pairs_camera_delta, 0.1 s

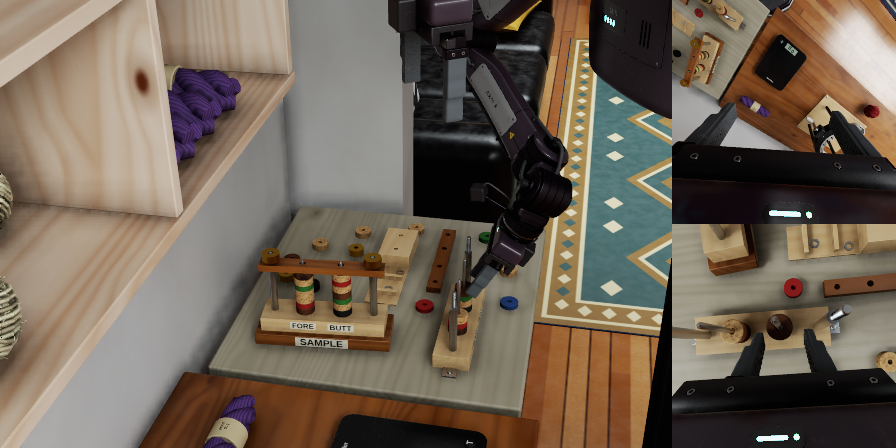R 238 96 1661, -45 70 55, 25 -50 83, 46. L 107 -150 1097, 4 86 50, 30 47 -83, 110. Base. Camera 1014, -4 -86 -50

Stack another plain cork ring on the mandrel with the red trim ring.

R: position x=+31 y=-14 z=+21 rotation rx=-1.9 ry=+1.6 rz=-2.6 | L: position x=+0 y=+1 z=-1 | base forward=+0 left=+0 turn_left=+0.0
